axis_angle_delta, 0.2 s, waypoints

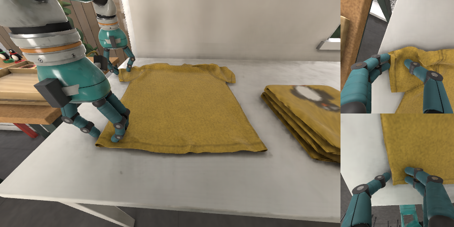R 340 150 18, 0 -1 -100, 0 -100 1, 30, tips 0 -23 146, 12 24 147, -12 24 147. L 670 233 19, 16 6 -99, 34 -94 0, 31, tips 0 24 145, 12 -24 146, -12 -23 147. Base. Head 3 42. Camera 188 4 213, 74 4 -67, 5 -100 0

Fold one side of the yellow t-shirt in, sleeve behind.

right position: 0.0 0.0 -0.1; rotation: 0.74 0.05 -0.67 1.1; gripper: 2.2; thumb: 0.0 0.5 0.0; index: 0.0 -0.5 0.0; middle: 0.0 -0.5 0.0
left position: 0.1 0.0 -0.1; rotation: -0.12 0.02 0.99 0.4; gripper: 2.2; thumb: 0.0 -0.5 0.0; index: 0.0 0.4 0.0; middle: 0.0 0.5 0.0
base: 0.1 0.0 0.0
